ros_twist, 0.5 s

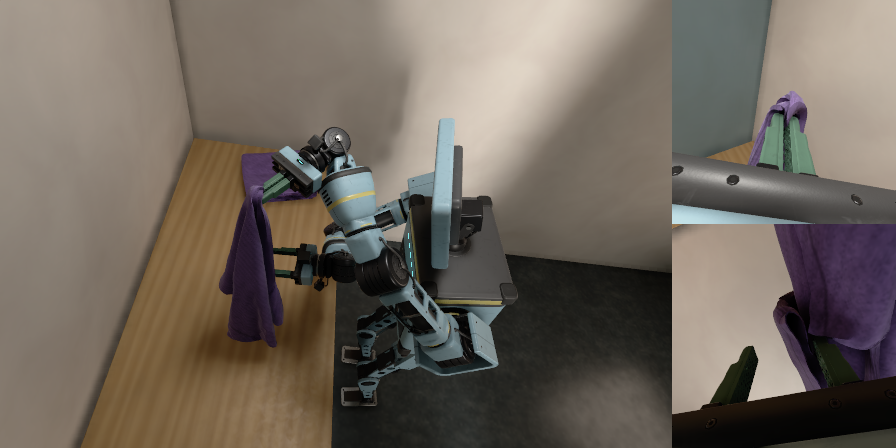R 507 40 460, 97 -10 -20, 11 99 2, 60. L 532 89 806, 67 74 -10, 74 -67 -1, 4. Base. Camera 465 612 1436, -11 -60 -80, -99 -2 16

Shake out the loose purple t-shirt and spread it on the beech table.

right_twist: {linear: {x: -0.003, y: -0.039, z: 0.004}, angular: {x: 0.00, y: 0.00, z: 0.00}}
right_gripper: {position: 0.060}
left_twist: {linear: {x: 0.000, y: 0.000, z: 0.000}, angular: {x: 0.00, y: 0.00, z: 0.00}}
left_gripper: {position: 0.000}
cmd_vel: {linear: {x: 0.000, y: 0.000}, angular: {z: 0.000}}
